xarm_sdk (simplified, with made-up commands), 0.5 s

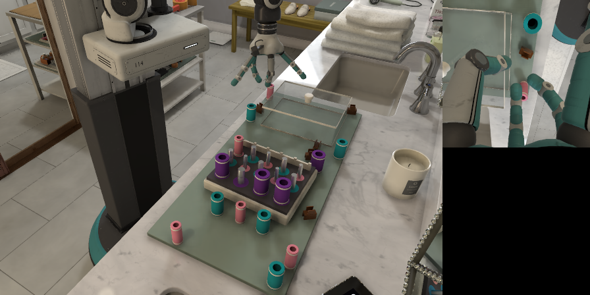R 328 305 136, 14 -8 -99, -82 54 -16, 32, tips 0 -24 147, 111 -36 131, 14 20 147, -14 20 147, -113 -37 129. Base. Camera 970 -501 672, -57 54 -62, 69 73 0
arm.set_servo_cartesian([327.7, 305.2, 135.6, -170.9, 0.3, -123.4])
arm.set_gripper_position(174)
arm.move_thumb(0.0, -24.0, 146.8)
arm.move_index(111.2, -36.0, 130.8)
arm.move_middle(14.4, 19.7, 146.5)
arm.move_ring(-14.3, 19.5, 146.6)
arm.move_little(-112.8, -36.6, 129.1)
base.move(0.0, 0.0, 0.0)

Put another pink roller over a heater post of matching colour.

arm.set_servo_cartesian([284.1, 388.7, 102.1, -168.8, 0.2, -120.8])
arm.set_gripper_position(176)
arm.move_thumb(0.0, -23.7, 146.7)
arm.move_index(113.0, -36.5, 129.0)
arm.move_middle(14.0, 19.8, 146.9)
arm.move_ring(-14.5, 19.4, 146.9)
arm.move_little(-112.8, -36.4, 129.0)
